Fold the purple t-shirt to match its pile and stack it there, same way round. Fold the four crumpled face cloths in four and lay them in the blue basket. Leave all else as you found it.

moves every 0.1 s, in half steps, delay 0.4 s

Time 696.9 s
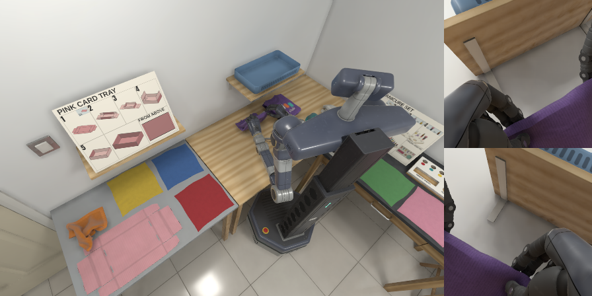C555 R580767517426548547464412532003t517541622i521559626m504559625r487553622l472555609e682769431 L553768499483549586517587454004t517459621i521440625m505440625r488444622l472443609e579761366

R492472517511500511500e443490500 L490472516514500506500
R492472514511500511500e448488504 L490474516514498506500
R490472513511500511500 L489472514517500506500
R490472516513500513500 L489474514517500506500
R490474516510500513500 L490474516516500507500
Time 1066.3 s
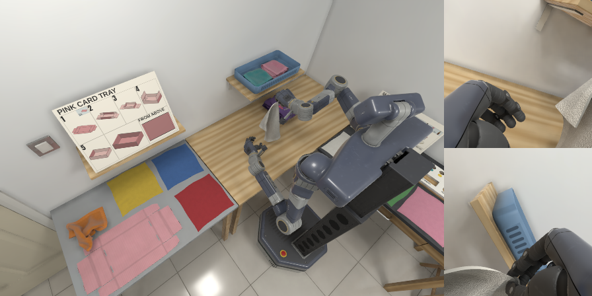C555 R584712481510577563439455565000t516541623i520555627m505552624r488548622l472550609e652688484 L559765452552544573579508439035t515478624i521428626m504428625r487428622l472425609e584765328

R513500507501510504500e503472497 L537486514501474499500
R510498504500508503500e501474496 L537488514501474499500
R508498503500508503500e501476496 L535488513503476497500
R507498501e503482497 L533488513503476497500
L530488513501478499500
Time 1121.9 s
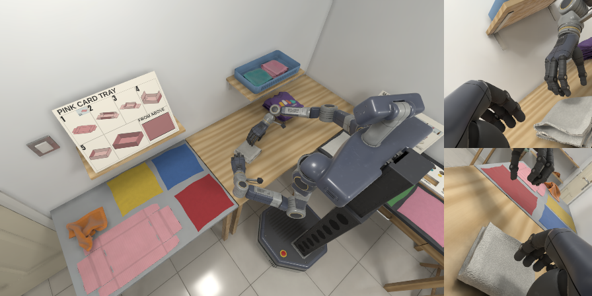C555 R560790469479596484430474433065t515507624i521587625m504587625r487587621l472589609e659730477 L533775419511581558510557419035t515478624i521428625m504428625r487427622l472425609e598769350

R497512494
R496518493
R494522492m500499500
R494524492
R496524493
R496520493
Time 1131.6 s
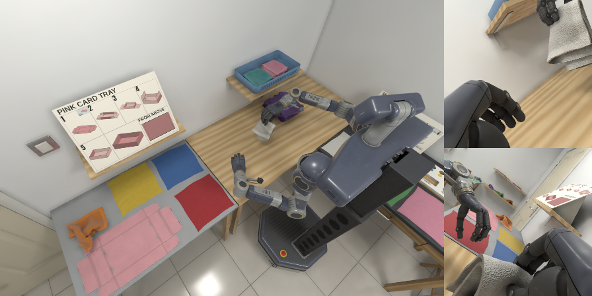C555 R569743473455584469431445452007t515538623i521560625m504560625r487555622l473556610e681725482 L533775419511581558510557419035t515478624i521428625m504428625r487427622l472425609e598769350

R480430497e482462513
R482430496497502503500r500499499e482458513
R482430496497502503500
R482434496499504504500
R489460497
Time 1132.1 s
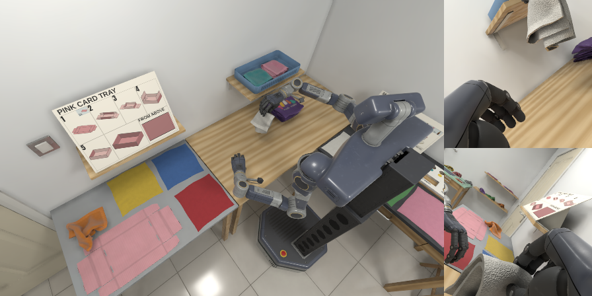C555 R564725472453582469431443455007t515538623i521560625m504561625r487556622l473556610e677716485 L533775419511581558510557419035t515478624i521428625m504428625r487427622l472425609e598769350

R499486499
R501498499500500500500
hold
hold
R501492499 L501492499
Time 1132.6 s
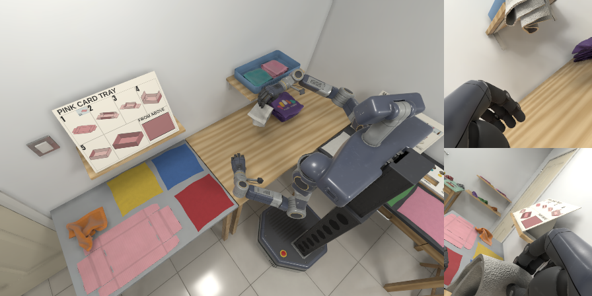C555 R560713472450581469432441457007t515538623i521560625m504561625r487555621l473556610e673709487 L533775419511581558510557419035t515478624i521428625m504428625r487427622l472425609e598769350

R501480499e500480500 L501480499e499482501
R503468497e500464500 L500468497e499466501
R503458497e500458500 L501458499e499458501
R503450497e497456500 L501450499e497460503
R501446499e496454501 L501448499e496460504
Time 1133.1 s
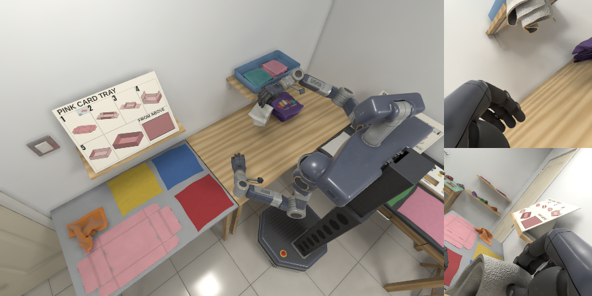C555 R560711472450581469432441457007t515538623i521560625m504561625r487555621l473556610e673707487 L533773419511581558510557419035t515478624i521428625m504428625r487427622l472425609e598768350

R501456499e497460500 L501456499e497460503
R501460499e497462500 L501460499e499460501
R501460499e497460500 L501460499e499460501
R501458499e497460500 L501458499e499460501
R503458497e497460500 L501458499e499460501
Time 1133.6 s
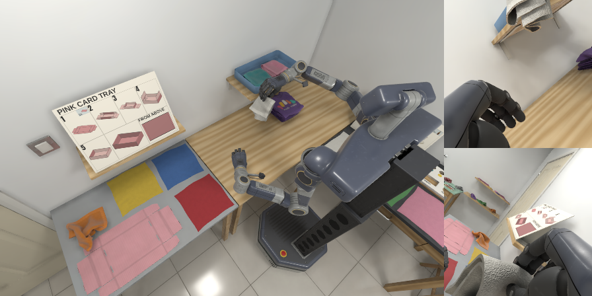C555 R560697472450581469432441457007t515538623i521560625m504561625r487555621l473556610e673695487 L533760419511581558510557419035t515478624i521428625m504428625r487427622l472425609e597757350

R503458497e497460500 L501458499e499460501
R503460497e497462500 L501460499e499460501
R501462499e497462500 L501462499e500460500
R501460499e497462500 L501462499e500460500
R501460499e497460500 L501460499e499460501
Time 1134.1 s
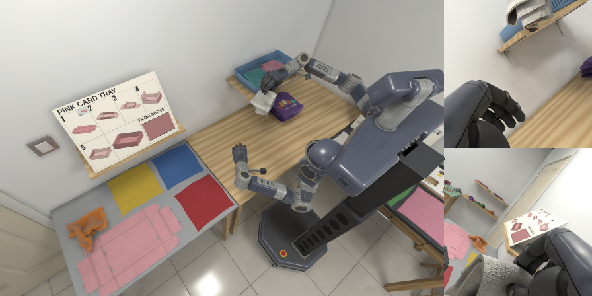C555 R560687472450581469432441456007t515538623i521560625m504561625r487555621l473556610e673684487 L533749419511581558510557419035t515478624i521428625m504428625r487427622l472425609e597745350

R503458497e497460500 L501458499e500460503
R503462497e499462499 L501462499e500460500
R503474497e499470499 L503474497e501462499
R501488499e499484499 L503488497e501478499
hold
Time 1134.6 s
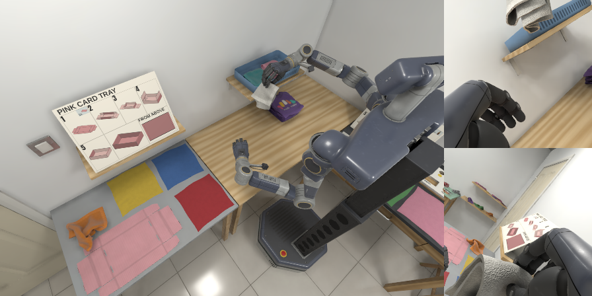C555 R560675472450581469432441456007t515538623i521560625m504561625r487555621l473556610e673673487 L533737419511581558510557419035t515478624i521428625m504428625r487427622l472425609e597734350

hold
hold
hold
hold
B504500500
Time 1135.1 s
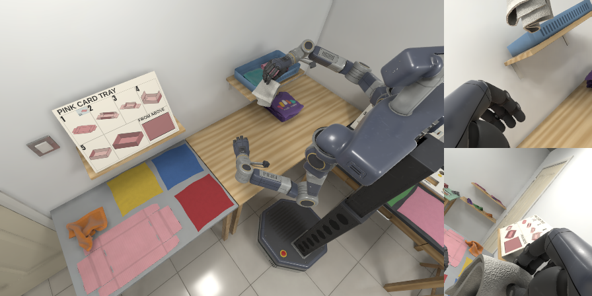C555 R560673472450581469432441457007t515538623i521560625m504561625r487555621l473556610e674669487 L533735419511581558510557419035t515478624i521428625m504428625r487427622l472425609e598729350

L501498499 B513500500
B524500500
B534500500
B542500500
B547500500
B550500500
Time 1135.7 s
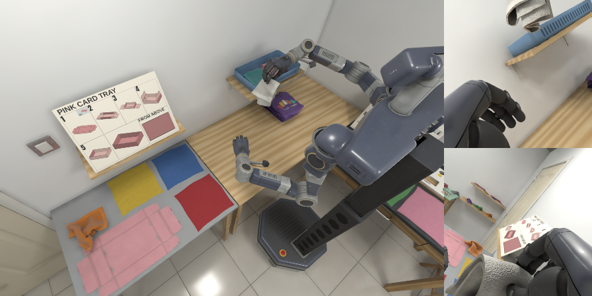C555 R559672474450581469432441456007t515538623i521560625m504561625r487555621l473556610e670669491 L532735421510580559510558419035t515478624i521428625m504428625r487427622l472425609e595729354

B549500500
B544500500
B538500500
B530500500
B519500500
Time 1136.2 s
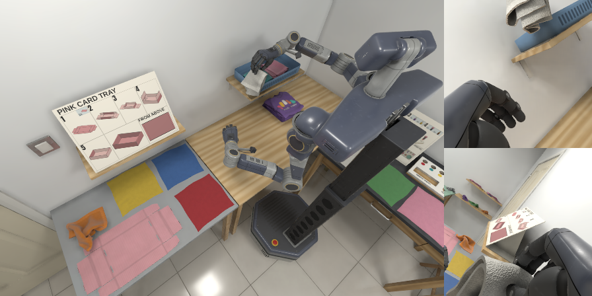C555 R542673498451581469432441457007t515538623i521560625m504561625r487555621l473556610e656669512 L515735445511581558510557419035t515478624i521428625m504428625r487427622l472425609e580729375

B508500500
hold
hold
hold
hold
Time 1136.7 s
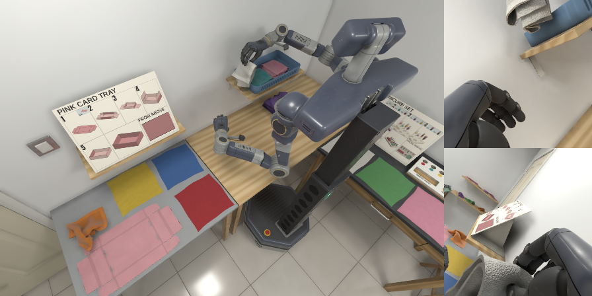C555 R534673510451581469432441457007t515538623i521560625m504561625r487555621l473556610e649669524 L507735457511581558510557418035t515478624i521428625m504428625r487427622l472425609e573729386

hold
R499500501
hold
hold
hold
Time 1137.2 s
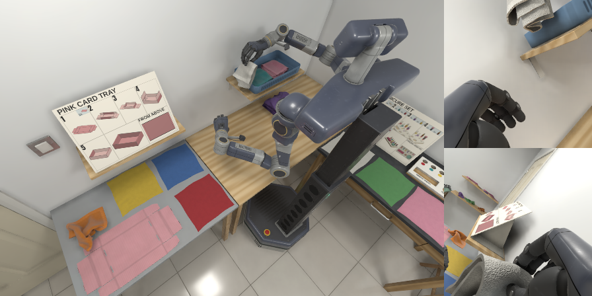C555 R535673508450581469432441457007t515538623i521560625m504561625r487555621l473556610e649669524 L508735456511581558510557419035t515478624i521428625m504428625r487427622l472425609e573729387

hold
hold
hold
hold
hold
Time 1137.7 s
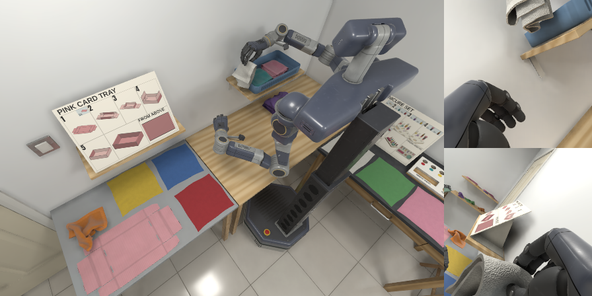C555 R535673508450581469432441456007t515538623i521560625m504561625r487555621l473556610e649669524 L508735456511581558510557419035t515478624i521428625m504428625r487427622l472425609e573729387

hold
hold
hold
hold
hold
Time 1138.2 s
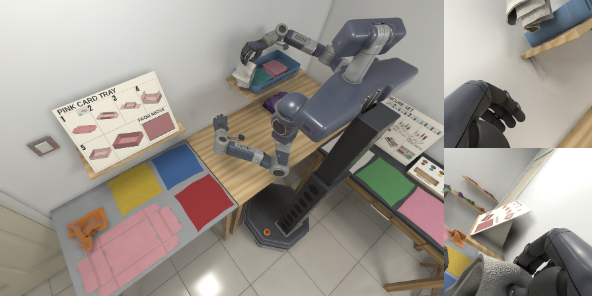C555 R535673509450581469432441457007t515538623i521560625m504561625r487555621l473556610e649669524 L508735456511581558510557419035t515478624i521428625m504428625r487427622l472425609e573729387

hold
hold
hold
hold
hold
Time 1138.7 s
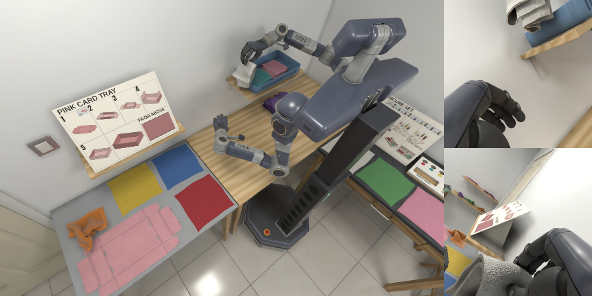C555 R535673509450581469432441457007t515538623i521560625m504561625r487555621l473556610e649669524 L508735456511581558510557419035t515478624i521428625m504428625r487427622l472425609e573729387

hold
hold
R506510517499500501500
R510522535497500503500
R513528541497500506500
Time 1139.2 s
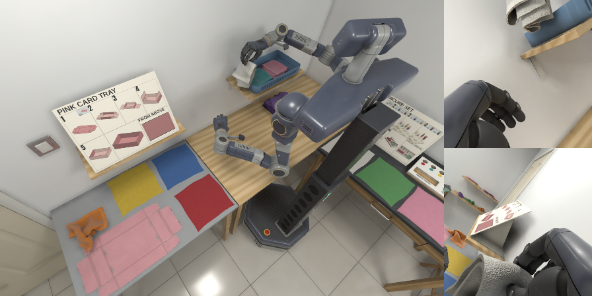C555 R535673509450581469432441457007t515538623i521560625m504561625r487555621l473556610e649669524 L508735456511581558510557419035t515478624i521428625m504428625r487427622l472425609e573729387

R516526541
R527518538499500501500
R538512533e521506499
R544510530e527504499
R545510528e524504499
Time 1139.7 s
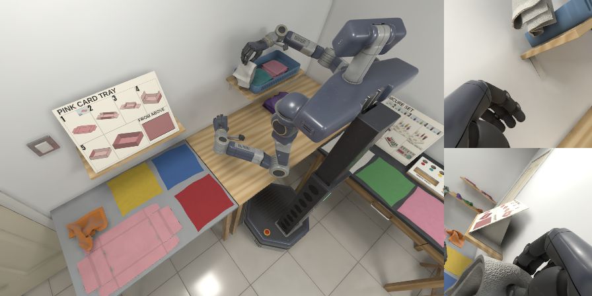C555 R537678517448579467433439458007t515539623i521560625m504561625r487555621l473556610e649674523 L508735456511581558510557419035t515478624i521428625m504428625r487427622l472425609e573729387

R542508528e523504497
R541508530e520504497
R540506528e516504499
R540506525e516502499
R535504524501500499500e514496500
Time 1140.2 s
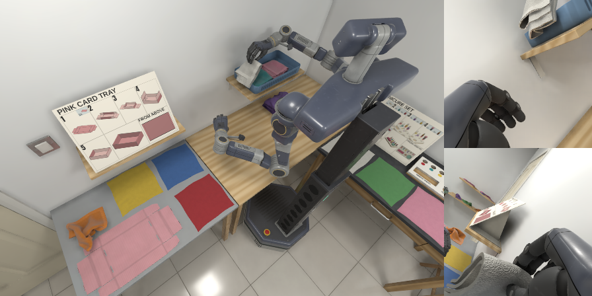C555 R548681526448579467433438458007t515538623i521560625m504561625r487555621l473556610e656676522 L508735456511581558510557419035t515478624i521428625m504428625r487427622l472425609e573729387

R533502521503500497500e514492500
R531502520504500496500
R527502518501500496500
R516502510500500497500
R507500501
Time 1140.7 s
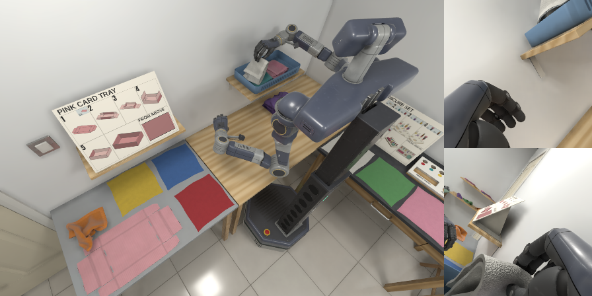C555 R557683533449579467433439458007t515539623i521560625m504561625r487555621l473556610e661676522 L508735456511581558510557419035t515478624i521428625m504428625r487427622l472425609e573729387

hold
hold
hold
hold
R499498496
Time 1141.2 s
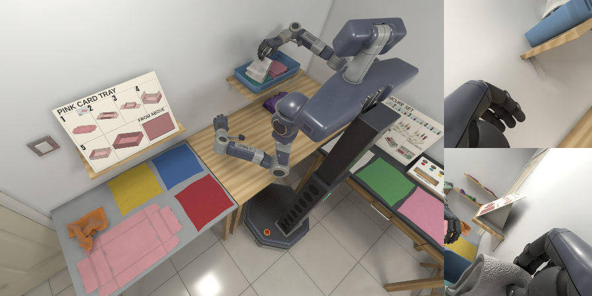C555 R562684537451581468432441457007t515538623i521560625m504561625r487555621l473556610e662675522 L508735456511581558510557419035t515478624i521428625m504428625r487427622l472425609e573729387

hold
R500498494
hold
hold
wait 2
R496506493
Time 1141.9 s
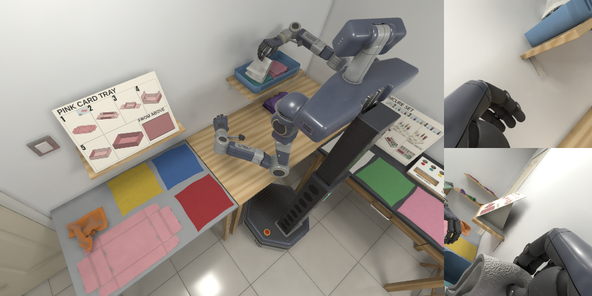C555 R562684537451581469431441457007t515538623i521560625m504561625r487555621l473556610e662675522 L508735456511581558510557419035t515478624i521428625m504428625r487427622l472425609e573729387

R490514490500500503500
R487520487
R489520489499500501500i500490497
R499524496501500499500
R508530503503500494500e503498500
R516526507503500494500t502513495m501494498r500499500
R520518511504500496500
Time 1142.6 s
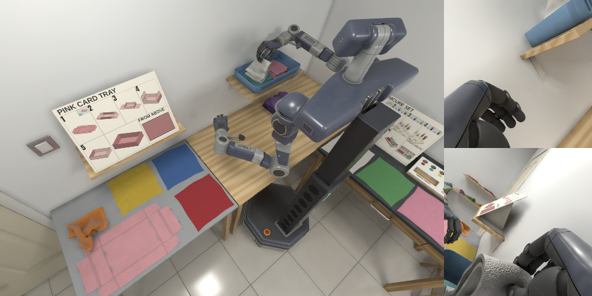C555 R559688535450580468432440457007t515538623i521560625m504561625r487555621l473556610e661678521 L508735456511581558510557419035t515478624i521428625m504428625r487427622l472425609e573729387

R521518513504500496500
R521516513501500496500
R520516511501500496500
R518514513504500496500
R518512510504500496500
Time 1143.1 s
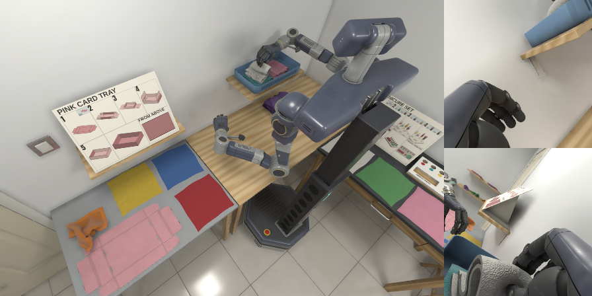C555 R563695538453583470430445455007t515538623i521560625m504560625r487555622l473556610e663678521 L508735456511581558510557419035t515478624i521428625m504428625r487427622l472425609e573729387

R518512510501500496500l500499500
R520514511503500494500
R517514511506500494500
R511508506504500496500
hold
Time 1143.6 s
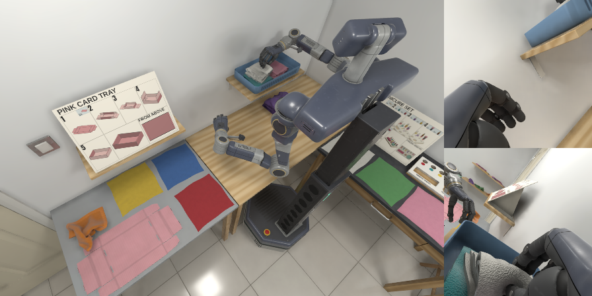C555 R568698541456585472428448454007t515538623i521559625m504560625r487555622l473556610e664679520 L508735456511581558510557419035t515478624i521428625m504428625r487427622l472425609e573729387

hold
hold
hold
R503502500
R506504503501500499500
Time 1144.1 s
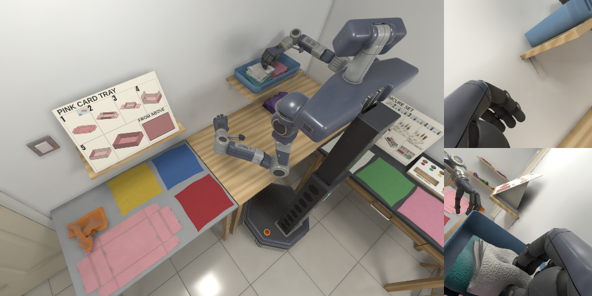C555 R571701543459587474426451453007t515537623i521559625m504560625r487555622l473555609e665678520 L508735456511581558510557419035t515478624i521428625m504428625r487427622l472425609e573729387

R504500501503500494500t501510497i499493498m500496499r500501500l500502500
R501496499506500492500t500500499i500500499m500501499r500506500l500506500
R500494497508500489500t500492501i500505500m500505500r501508500l499510500e499476507
R499494496508500489500t500494501i500504500m500503500r500507500l500508500
R499494496507500487500t500487501i500511500m500510500r500509500l500508500
R499496496506500489500i500508500m500507500r500509500l500508500
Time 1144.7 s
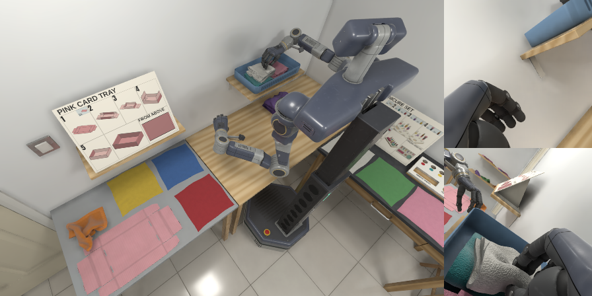C555 R571702544462589476425455452008t515536624i521559625m504560625r487556622l473557609e665677521 L508735456511581558510557419035t515478624i521428625m504428625r487427622l472425609e573729387

R500496497504500493500t500494500i500505500
hold
hold
R501498499t500501500
R507492501
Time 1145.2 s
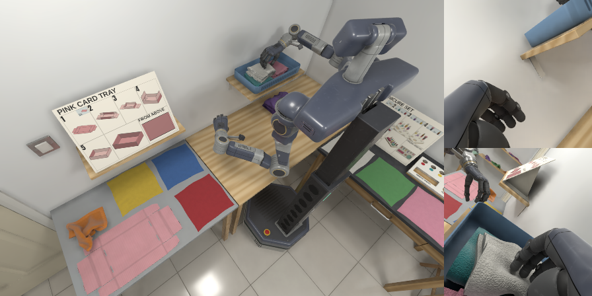C555 R571701544471594481420466450032t515523625i521570625m504570625r488570622l472571610e664672522 L508735456511581558510557419035t515478624i521428625m504428625r487427622l472425609e573729387

R511488506
R513486507
R513484507t500499500i500501500m500501500r500501500l500502500
R511478506
R510472504t500498500i500502500m500502500r500502500l500502500e501478504
R508468503
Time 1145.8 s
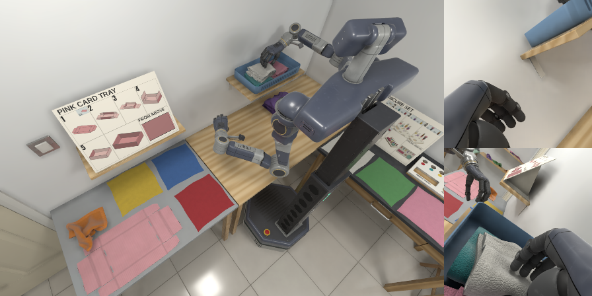C555 R573699545471594481421466450031t515524625i521570625m504570625r488571622l472572610e664671522 L508735456511581558510557419035t515478624i521428625m504428625r487427622l472425609e573729387

R510466501t500498500i500502500l500502500
R511462494501502501500m500501500r500501500
R514458489500506503500m500501500r500501500
R516458487497508503500i500501500m500501500
R516458487497506503500t500498500i500501500m500501500r500501500l500501500
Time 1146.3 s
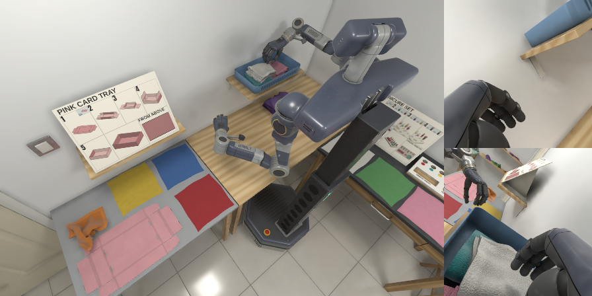C555 R575693547471594481421466450035t515522625i521572625m504572625r488573622l472574610e665666523 L508735456511581558510557419035t515478624i521428625m504428625r487427622l472425609e573729387

R514458486500506503500i500501500m500501500r500501500e523480497
R513460487499506501500
R508476492499504501500
R503490494
hold
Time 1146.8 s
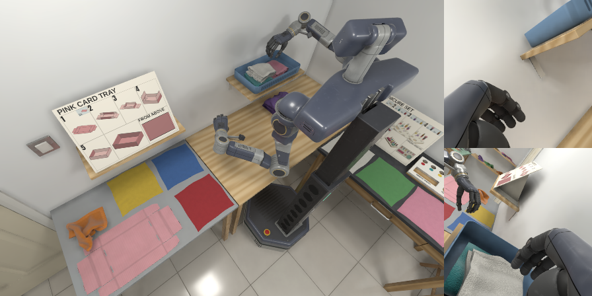C555 R579680545468593483419463455039t514520625i521574625m504573625r488574622l472576610e672663522 L508735456511581558510557419035t515478624i521428625m504428625r487427622l472425609e573729387

hold
R489514494504498490500t501501500
R477526489508496480500t501502500r500499500l500499500
R472530486510494476500t501506499i500497500m500499500
R470530487510494476500t500502500i500498500m500498500r500498500l500498500
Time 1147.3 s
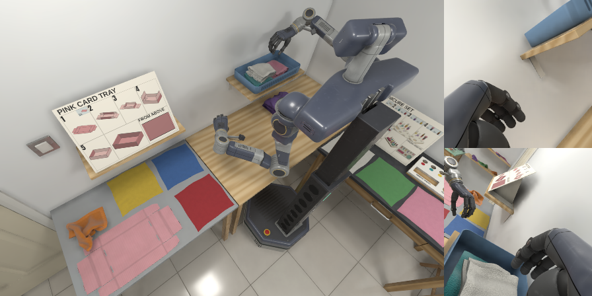C555 R580678544468593483418463456039t514519625i521574625m504574625r488574622l472576610e674662522 L508735456511581558510557419035t515478624i521428625m504428625r487427622l472425609e573729387

R470530487510496476500t500504500i500498500
R473532487511496477500t500499500i500499500m500498500r500498500
R475532486511496477500t500503500i500497500
R476530487510496479500t500499500i500499500e453480504
R483528492506496486500e467490501
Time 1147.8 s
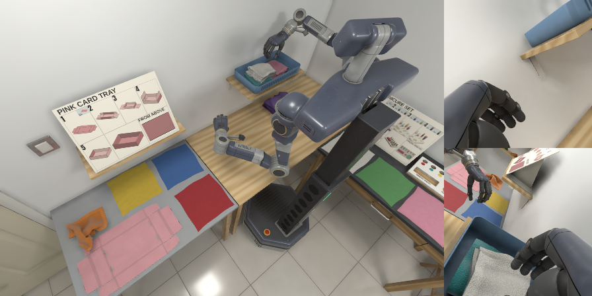C555 R574686542488599489415484450034t515523624i521572625m504572625r488573622l472575610e664657524 L508735456511581558510557419035t515478624i521428625m504428625r487427622l472425609e573729387

R494526494i500501500e487506501
R501526496e500514500
R503528497e504514499
R501526499
R500526497
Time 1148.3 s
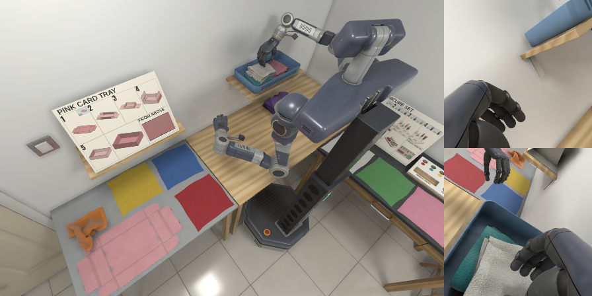C555 R569694540504600496415501447032t515523624i521570625m504571625r488571622l472574610e656654525 L508735456511581558510557419035t515478624i521428625m504428625r487427622l472425609e573729387

R500526497
R500524497
R500514497
hold
hold
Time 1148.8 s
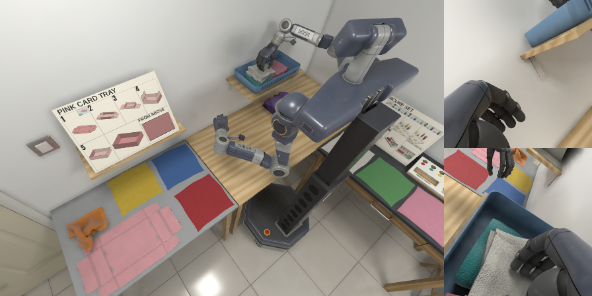C555 R569703540503600496415500447033t515523624i521571625m504571625r488571622l472574610e656658525 L508735456511581558510557419035t515478624i521428625m504428625r487427622l472425609e573729387

hold
Rr500501500
Rt500499500i500501500
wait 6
Rm499501500
Rm499501500
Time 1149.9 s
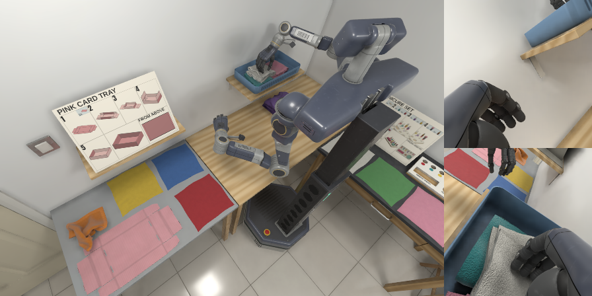C555 R569704540503600496415500447033t515523624i521571625m504571625r488571621l472574610e656659525 L508735456511581558510557419035t515478624i521428625m504428625r487427622l472425609e573729387

Rm500501501
hold
R503498497m500502501r499502501
R506482497499502504500
R510462499496504510500t499499500
R511452500494504511500t500499500m500501500e518492499
R511450497494502511500i500501500r501500499e518484499
R511450497496502513500m500499499e518488499
R511452500496504513500t500499500i500502500m500500499l500501500
R516452499496504513500i500501500r500501500
R525456497496504513500t500498500i500502500m500502500r500502500l500502500
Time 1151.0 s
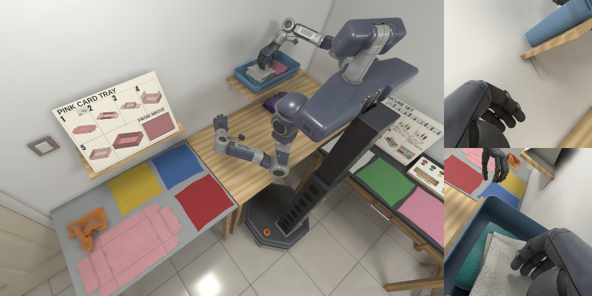C555 R571696540496600493414493449035t515522624i521571625m504573626r487573622l472574610e661657525 L508735456511581558510557419035t515478624i521428625m504428625r487427622l472425609e573729387

R530458499496506516500i500501500
R530460499496506516500r500501500
R520474497497502511500
R506490497499500504500
hold
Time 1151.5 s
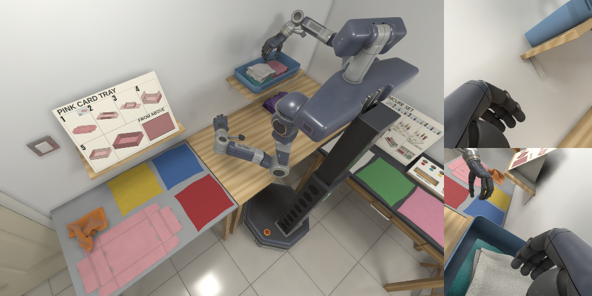C555 R575682540482598489414479454038t515520624i521574625m504573625r488574621l472576610e669657523 L508735456511581558510557419035t515478624i521428625m504428625r487427622l472425609e573729387

hold
hold
hold
B498502500
B493507501
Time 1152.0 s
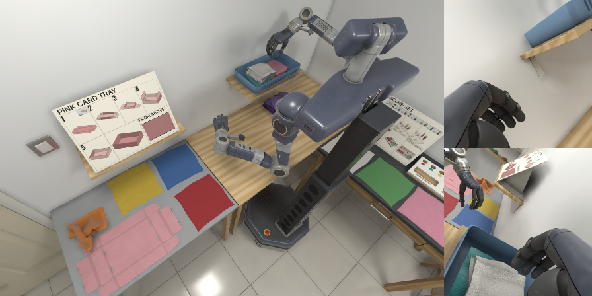C555 R578679540477597488415474455039t515520624i521574625m504574625r488575621l472576610e672658522 L508735456511581558510557419035t515478624i521428625m504428625r487427622l472425609e573729387

B485515503
B476524504
B468532505
B463537506
B458541507
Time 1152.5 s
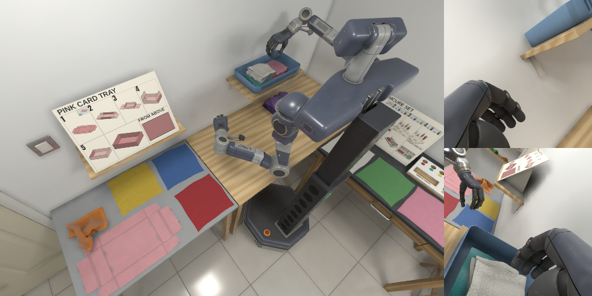C555 R577679537477596487415474455039t515520624i521574625m504574625r488575621l472576610e671658518 L508735453510581558510557418035t515478624i521428625m504428625r487427622l472425609e572729382

B455544508
B454545508
B456544507
B458542507
B461539506
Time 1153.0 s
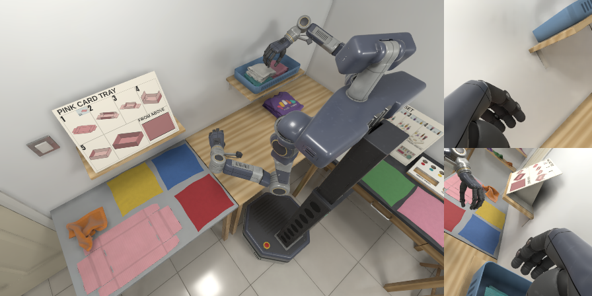C555 R568679505477597487416474452039t515520624i521574625m504574625r488575621l472576610e663658490 L501735419509581558512557419035t515478624i521428625m504428625r487427622l472425609e568729352

B467533506
B474526504
B481519503
B489511502
B497505501
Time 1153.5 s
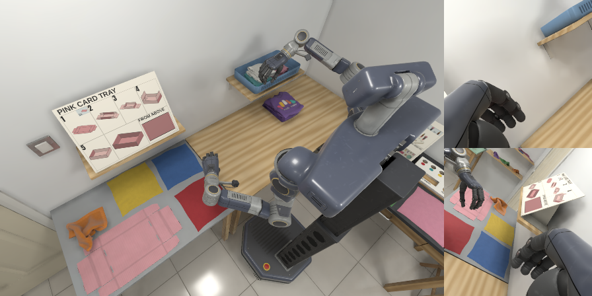C555 R560679475478597487417474450039t515520624i521574625m504574625r488575621l472576610e655658461 L495735388508581559514558419035t515478624i521428625m504428625r487427622l472425609e563729320

B501509502
B500522505
R496498493 B499535508
B498546510
B498554511
